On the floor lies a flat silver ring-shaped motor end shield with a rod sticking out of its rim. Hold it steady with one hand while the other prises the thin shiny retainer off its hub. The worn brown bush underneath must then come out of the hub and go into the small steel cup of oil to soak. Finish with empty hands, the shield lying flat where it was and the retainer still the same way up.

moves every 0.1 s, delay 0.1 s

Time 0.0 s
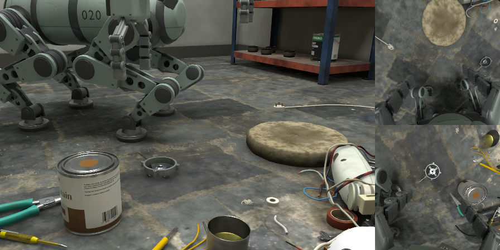C518 R472532433500600500474500404116e394438423 L542508510500600500474500404116e521453592

hold
R500502500500500498500
R501505501499499495500
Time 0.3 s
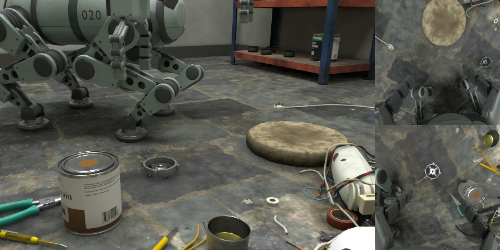C518 R472532432500600500474500404116e394438423 L542508510500600500474500404116e521453592

R502510503498497490500
R502517504497496483500
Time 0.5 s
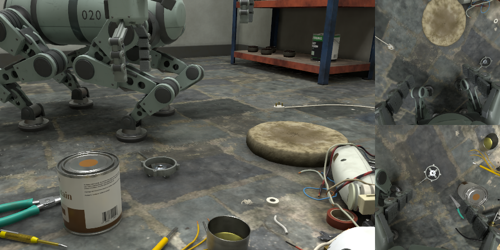C518 R472533433506600499475500403116e392438423 L542508510500600500473500404116e521453592

R503524505497495477500
R505530506496494474500
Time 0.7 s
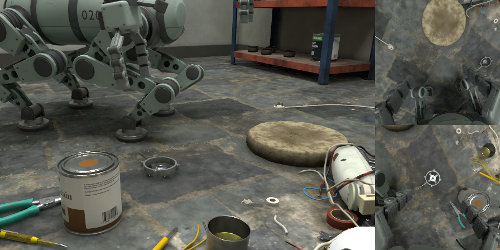C518 R473538434520598497478502402116e388437426 L542508510500600500473500404116e521453592

R506534506495494473500
R506537507495493472500
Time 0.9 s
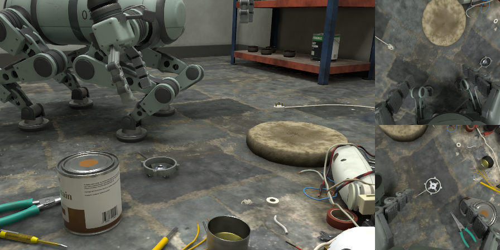C518 R474545435539592496483503401116e382439432 L542508510500600500474500404116e521453592

R507540507495493472500
R508542506496494473500
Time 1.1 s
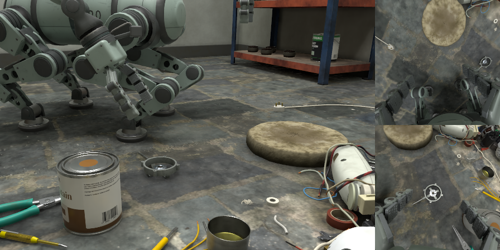C518 R476554436558582495489502401116e378444440 L542508510500600500473500404116e521453592

R508539505497495480500
R508534503498497489500
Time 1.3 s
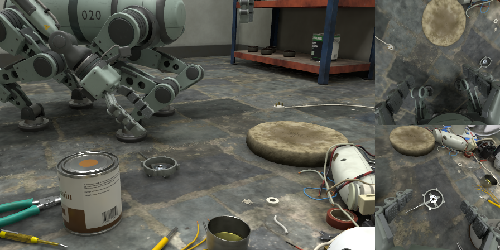C518 R477563438572569496494501400116e381451446 L542508510500600500473500404116e521453592

R507525501
R505517501
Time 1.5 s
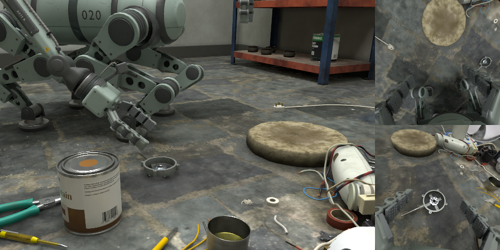C518 R479570438577564497496500400116e387457449 L542508510500600500473500404116e521453592

R502509500
hold
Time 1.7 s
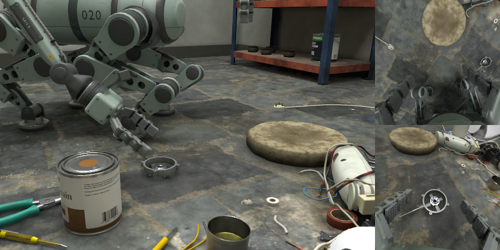C518 R480573439577564497496500400116e391460450 L542508510500600500473500404116e521453592

hold
hold
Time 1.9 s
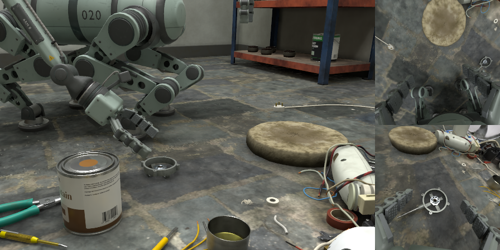C518 R480573438577564497496500400116e391460450 L542508510500600500474500404116e521453592

R501505500
R503511500
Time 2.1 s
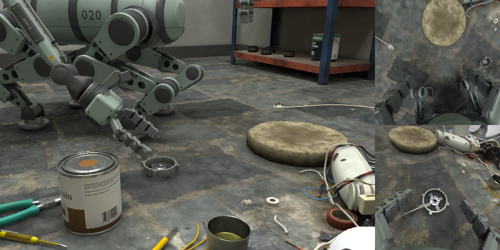C518 R480573438576564497496500400116e391460450 L542508510500600500474500404116e521453592

R505519501
R506525501
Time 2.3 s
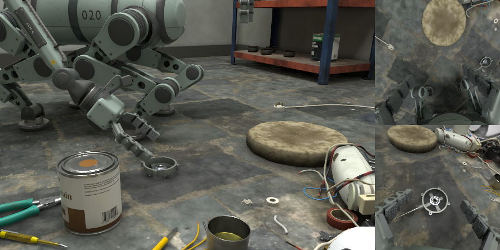C518 R481576438576564497496500400116e393462450 L542508510500600500474500404116e521453592

R507523500
R505517500500501500460
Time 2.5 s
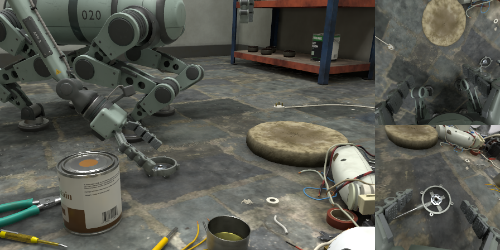C518 R483582438577564497496500400116e399465452 L542508510500600500473500404116e521453592

R503513500500501500460
R503509500500500500460
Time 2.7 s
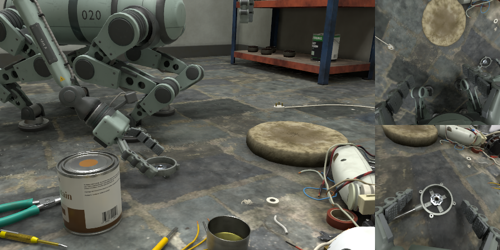C518 R483585439577564496495500400116e404468453 L542508510500600500473500404116e521453592

R502505499
R500501500500500501460
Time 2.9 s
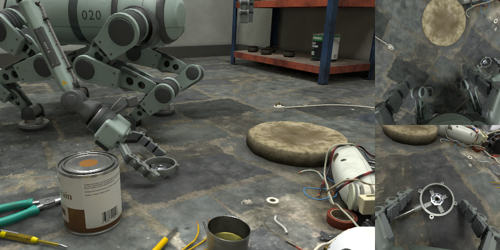C518 R484587438577564497495500400110e407469454 L542508510500600500473500404116e521453592

R500500500500500501460
R500500500500500500460
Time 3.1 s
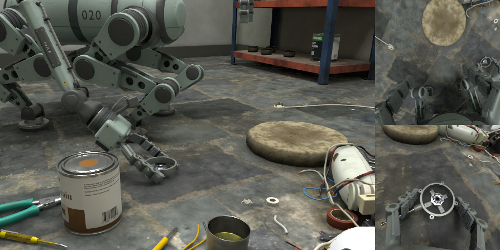C518 R484587438576564497495500400091e408469454 L542508510500600500473500404116e521453592

R500500500500500500490
R500500500500500500490
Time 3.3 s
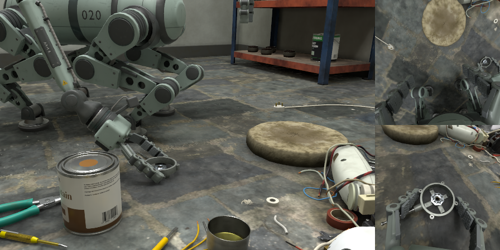C518 R484587438577564497495500400090e407469454 L542508510500600500473500404116e521453592

R500500500500500500490
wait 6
R502495500
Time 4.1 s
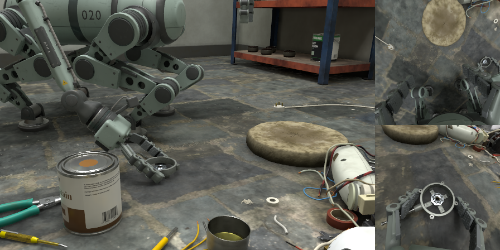C518 R484587438577564497496500400090e407469454 L542508510500600500473500404116e521453592

R505488499499499500500
R515480499498493500500
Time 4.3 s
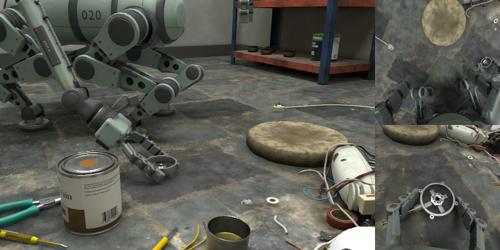C518 R485586439576564497496500400090e407469454 L542508510500600500473500404116e521453592

R527475501498486500500 L500500500500500500473
R539474506497480500500 L499502497499503499500
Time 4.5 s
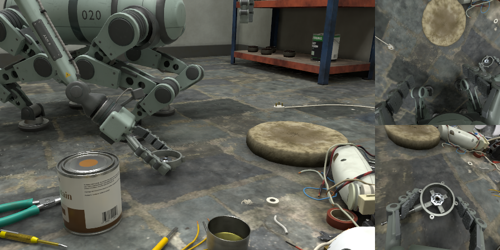C518 R489581438576564501503498400090e404467451 L542508510500600500474500404116e521453592

R544476512496477500500 L498506493499507498460
R545479520496476500500 L496513486498513497460
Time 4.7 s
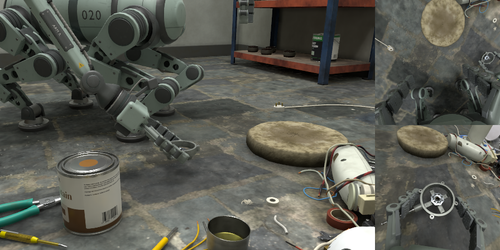C518 R498575440575565511519495402090e408463442 L541508509501600499470500405116e521453592

R543483526497477500500 L494519479497519495460
R541486532497479500500 L492525473496523494460
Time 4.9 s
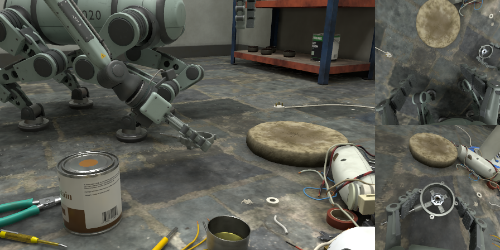C518 R508571445572565523536492407090e415460435 L540512505503600497459499409104e521454590

R538488537497479500500 L490530468495526493460
R535489541497479499500 L490534467495527493460
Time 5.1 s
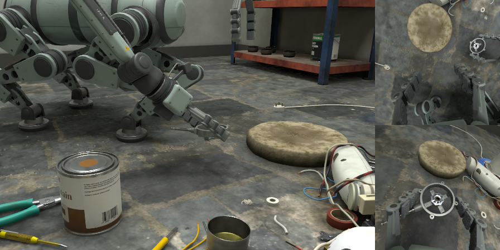C518 R517568453568566533551490414090e425458430 L539518499507600493443499418077e520454587

R533490541497480499500 L491536467495527493466
R531492539497481499500 L492538469495527493500
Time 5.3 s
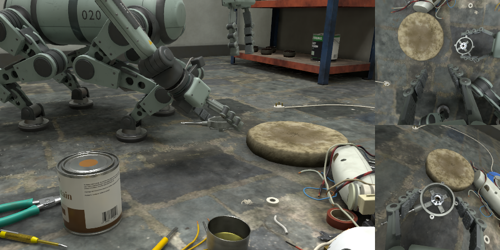C518 R524566462563566541563488424090e435457428 L537526491511599488427500432047e519455583

R527493532497483499500 L494540472495526493500
R519495521498487499500 L496541477496520494500e491504481
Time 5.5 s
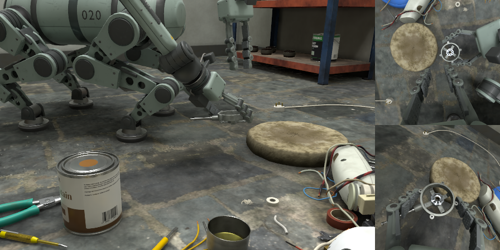C518 R531565470557567548573485434090e445455429 L535534484513598483415502448036e517456579

R512497512499491499500 L498539483497512496500e490504480
R506499505 L500529490498505499500
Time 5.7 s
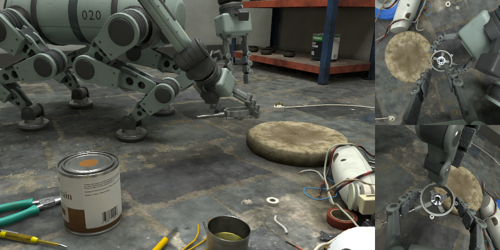C518 R535564474553567552579484441090e452454430 L534544480514597479409504460036e515457574

L501518495
L501508498
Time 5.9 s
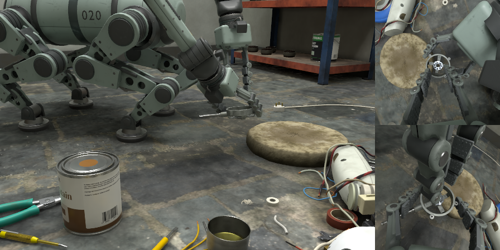C518 R536564475552567553580484442090e455454430 L534549478514596477407504462036e513458570

R500499500
hold
